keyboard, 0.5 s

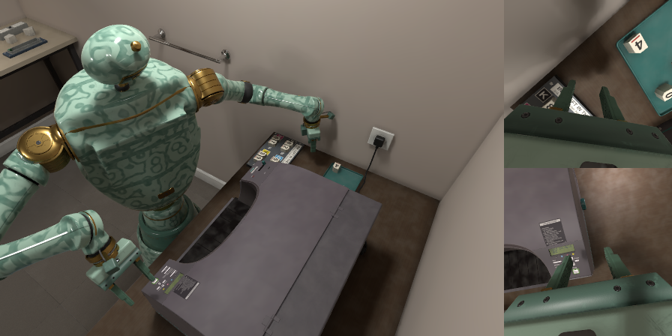R -292 772 305, 44 85 -29, -55 0 -83, 60. L 244 957 1002, 12 99 1, 8 0 -100, 46. Base. Camera 1041, -1 74 67, 100 2 0

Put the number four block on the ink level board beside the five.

L> d81 f13 s60 e28 j1
